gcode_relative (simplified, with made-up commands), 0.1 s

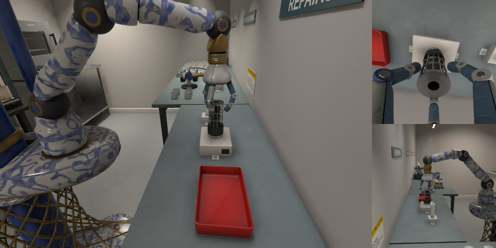R 608 -58 153, 0 -1 -100, 59 81 -1, 55, tips 0 -35 146, 31 18 146, -31 18 147. Camera 436 -636 388, 10 89 -44, 99 -14 -5

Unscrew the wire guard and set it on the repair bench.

G91 G1 X-0.3 Y0.1 Z0.1 A0.1 B0.0 C-12.7 S56.4
